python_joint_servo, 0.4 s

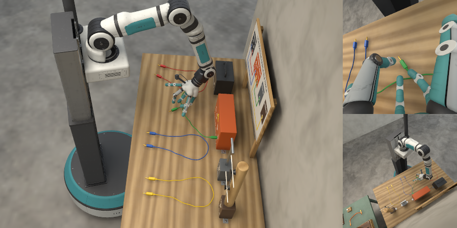R joints 7 66 94 -11 57 -7, 421 -81 63, -60 -9 -79, 78 13 -61, 40, tips 0 -28 147, 112 -37 129, 17 22 147, -16 23 147, -113 -37 129. Torso joints 874. Base. Camera 14 -1300 1600, 18 59 -79, 97 -24 5
arm.servo_j([0.116, 1.148, 1.643, -0.190, 0.994, -0.122])
arm.gripper.move(0.040)
arm.move_thumb(0.000, -0.028, 0.147)
arm.move_index(0.112, -0.037, 0.129)
arm.move_middle(0.017, 0.022, 0.147)
arm.move_ring(-0.016, 0.023, 0.147)
arm.move_little(-0.113, -0.037, 0.129)
torso.move(0.874)
base.move(0.000, 0.000, 0.000)

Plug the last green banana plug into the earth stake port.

arm.servo_j([0.139, 1.092, 1.865, -0.279, 0.634, -0.115])
arm.gripper.move(0.039)
arm.move_middle(0.016, 0.022, 0.147)
arm.move_ring(-0.016, 0.022, 0.147)
arm.move_little(-0.112, -0.037, 0.129)
